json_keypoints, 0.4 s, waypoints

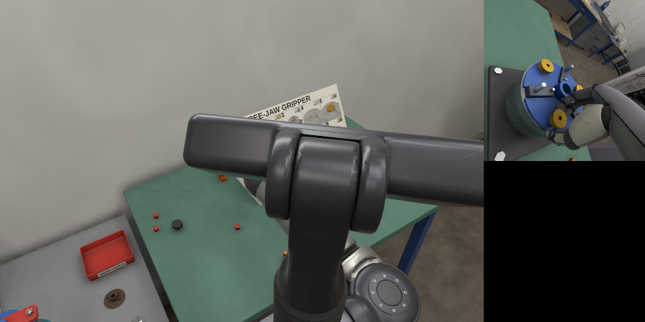R 503 -354 962, 1 1 -100, -78 -62 -1, 27, tips 13 20 105, 21 60 106, 5 59 105, -8 35 49. Base. Camera -73 125 1721, 68 -35 -64, -50 -87 -5
{"arm": {"points": [502.3, -355.5, 1081.9, 521.2, -339.6, 962.2, 484.6, -368.9, 961.7], "thumb": [12.8, 20.0, 104.7], "index": [21.2, 59.6, 105.8], "middle": [4.9, 59.4, 104.7], "ring": [-8.4, 35.2, 48.5]}, "base": [0.0, 0.0, 0.000]}

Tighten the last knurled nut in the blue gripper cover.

{"arm": {"points": [500.0, -353.6, 1083.9, 496.8, -333.0, 963.9, 504.0, -374.5, 964.0], "thumb": [12.8, 24.9, 104.7], "index": [20.1, 54.2, 105.8], "middle": [4.9, 59.0, 104.7], "ring": [-8.4, 33.5, 55.6]}}
